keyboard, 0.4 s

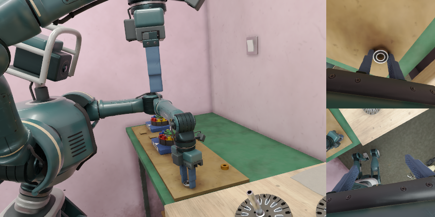R -19 55 469, 0 100 0, 3 0 -100, 110. L 43 438 755, 0 100 0, 52 0 -85, 33. Base. Camera 465, -2 23 97, 100 10 0

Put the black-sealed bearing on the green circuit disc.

L> a5 r24 w37 x33
